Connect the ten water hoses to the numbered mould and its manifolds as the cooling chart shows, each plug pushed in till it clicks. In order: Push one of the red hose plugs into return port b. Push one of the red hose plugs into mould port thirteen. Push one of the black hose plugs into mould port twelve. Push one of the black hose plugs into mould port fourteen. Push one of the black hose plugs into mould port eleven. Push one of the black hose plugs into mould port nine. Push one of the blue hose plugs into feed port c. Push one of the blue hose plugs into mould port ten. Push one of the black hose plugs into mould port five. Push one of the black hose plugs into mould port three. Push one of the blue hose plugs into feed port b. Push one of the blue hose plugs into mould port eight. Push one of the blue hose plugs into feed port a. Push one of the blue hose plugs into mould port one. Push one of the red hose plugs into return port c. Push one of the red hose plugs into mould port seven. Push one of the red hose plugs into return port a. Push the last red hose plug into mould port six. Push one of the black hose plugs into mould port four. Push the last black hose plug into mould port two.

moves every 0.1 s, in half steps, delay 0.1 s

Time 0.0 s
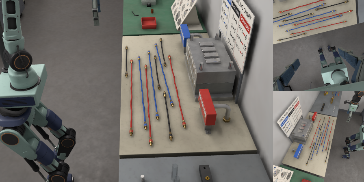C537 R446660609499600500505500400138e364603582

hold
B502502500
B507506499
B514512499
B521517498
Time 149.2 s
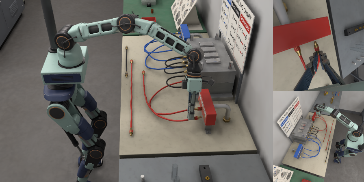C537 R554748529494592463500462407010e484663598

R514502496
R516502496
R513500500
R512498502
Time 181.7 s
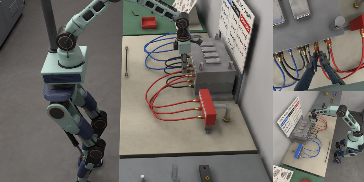C537 R556736609508600500501500400009e470633622

R527496500
R529496501499500496500
R535496500
R540496500
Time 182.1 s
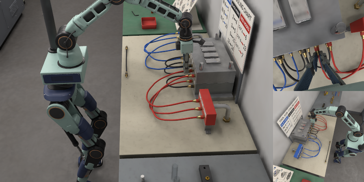C537 R558736609507600500501500400009e473636621

R534496500
R532496499
R515498500
R498500499500500492500
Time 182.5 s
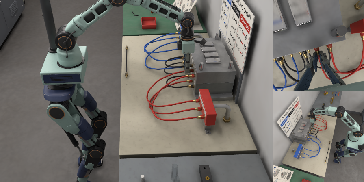C537 R558736609505600500501500400009e473636621

R496500501
hold
hold
R498498501500500500514
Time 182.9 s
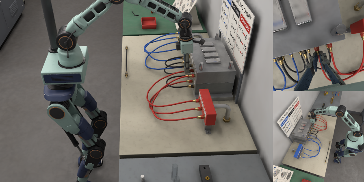C537 R558736609508600501501501400009e471634621

R500498500498500499500
R502498501
R499492502500502500500
R490466505500512500500
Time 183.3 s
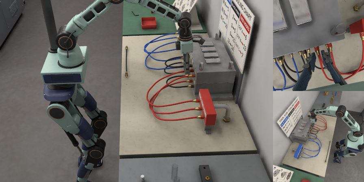C537 R558736609509600500501500400024e471634622

R475444513500528500500
R442456532500544500500
R409486550502554501500
R394504558502558501500
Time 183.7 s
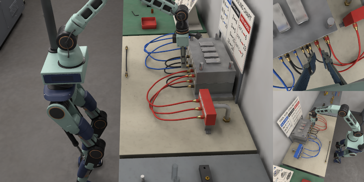C537 R552727612509600498481500402024e464626626

R392512559499558502500
R392516559501558502500
R389518560501558502500
R389518560501558502500
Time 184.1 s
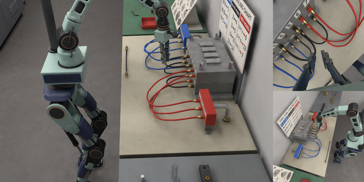C537 R524730626507600495436501423024e443613636

R393516561501556502500
R394516559501556502500
R392516559501558502500
R392516559501558502500
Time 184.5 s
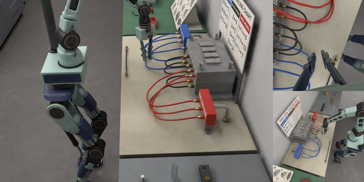C537 R500734639504600493410501457024e428607638

R396516558502556501500
R414514547502546501500
R434510536501534502500
R467506519501520502500
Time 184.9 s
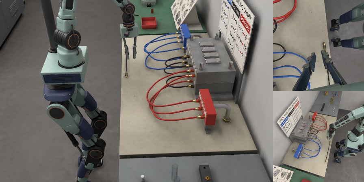C537 R479737650502600493400501493024e418604636

R489502507
R500500500
hold
hold
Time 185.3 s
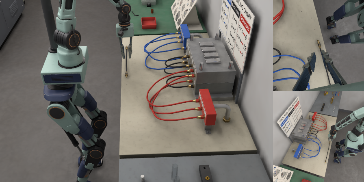C537 R476737651500600493400500499024e418604636

hold
R495526503
R491556503
R493574504500498500500
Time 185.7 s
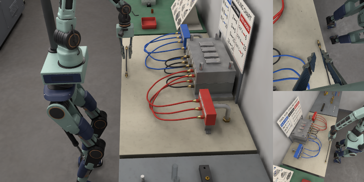C537 R475741651500600493400500499024e422606640

R493582502
R496578501
R498568501
R498550499
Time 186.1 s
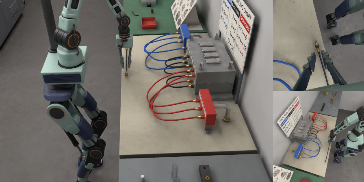C537 R474757652500600493400499498024e431611649

R498534499
R500516500
hold
R500502500
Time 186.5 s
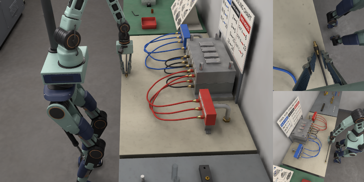C537 R474765652500600493400500498024e438615652

hold
R500502500500500500476
hold
hold
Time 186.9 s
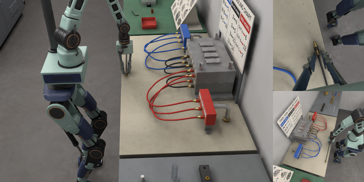C537 R474765652500600493400500498016e438615652

hold
hold
hold
R500494500
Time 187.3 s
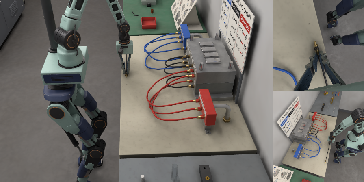C537 R474765652500600493400500498009e438615652

R500470500500496500500
R504442499500488500500
R520420496500476500500
R541414490500464500500
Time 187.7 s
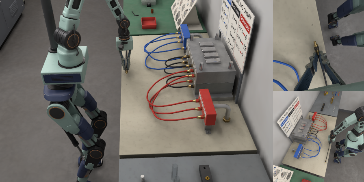C537 R476754652501600494401500488009e429609646

R566432483498452501500
R587456476498444501500
R598470474498442499500
R600472474500442500500
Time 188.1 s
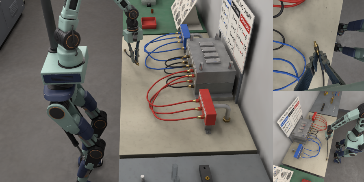C537 R493742647503600494413500450009e431609640

R598472474500440500500
R600472474499440498500
R598472474499440498500
R596472475500440500500
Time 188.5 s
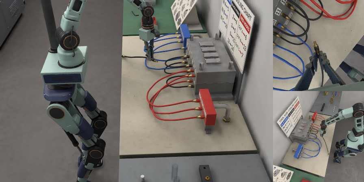C537 R516736642505600496445500417009e442613638

R596472475500440500500
R598476474501442498500e555532485
R595492477501446498500e560540487
R592510480499454498500e566546483
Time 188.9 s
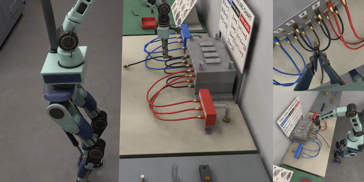C537 R537731637506600499485500401009e455620634

R572522484499468498500e557544486
R545528489501484498500
R522518496501494498500
hold
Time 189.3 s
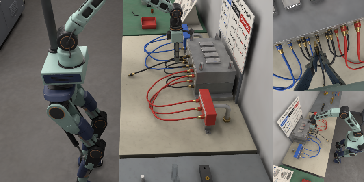C537 R548736635506600501501500400009e465628632

hold
hold
hold
R511500491498500499500
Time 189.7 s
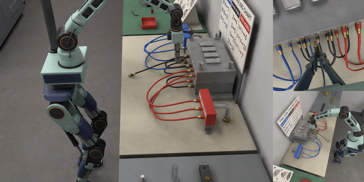C537 R548736635507600500501500400009e465628632

R522502484
R523502486
R519502493501498498500
R518500497
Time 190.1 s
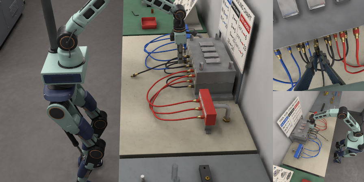C537 R552736633507600500501500400009e467630631

R517498499
R519500500
R523500501499500498500
R527498500
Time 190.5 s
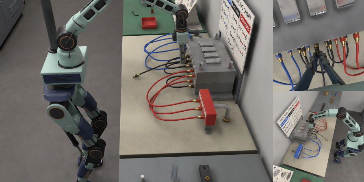C537 R556736633507600500502500400009e469633631

R529496501
R535496500500500494500
R540496500500500492500
hold
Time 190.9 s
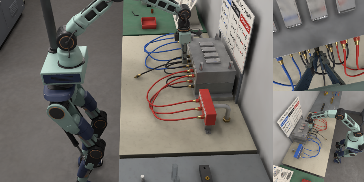C537 R558736633505600499501499400009e472636631

R529496501
R513498500500500492500
R498500501
R494500500
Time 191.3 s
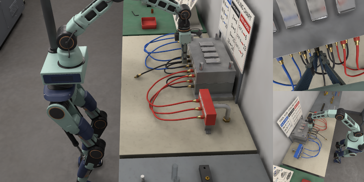C537 R558736633507600500501500400009e471634631

hold
hold
R498500499499500502514
R500498500
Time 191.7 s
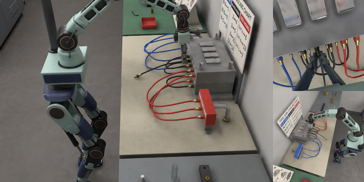C537 R557736633508600500502500400011e470634631

R502498501
R500492500500498500500
R496470501502482501500
R487450500501462502500
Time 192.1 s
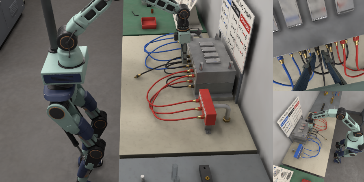C537 R557733633508600501507500400024e469633630

R472454502499448504500
R457472504498438506500
R448492507498434506500
R444504506496434505500
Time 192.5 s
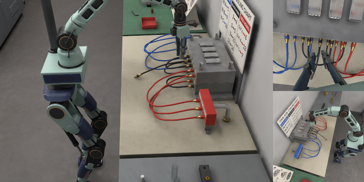C537 R549727633504600502550500413024e463626626

R439508506496434507500
R439508506496434507500
R442508505494434506500
R440508505494434505500
